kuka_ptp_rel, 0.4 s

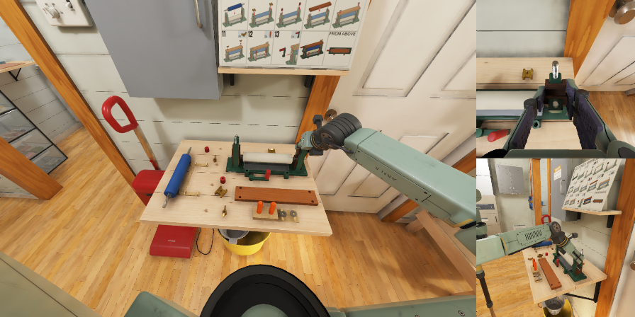R joints 73 104 -83 119 -100 54 39, 790 -36 134, 64 19 -74, 29 -96 0, 33. Torso joints 605. Base. Head 21 43. Camera 233 30 539, 68 26 -69, 36 -93 0

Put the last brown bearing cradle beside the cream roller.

PTP_REL {A1 -0.22, A2 -1.61, A3 -2.64, A4 0.78, A5 -3.55, A6 -1.23, A7 1.41}
GRIP(25.4)
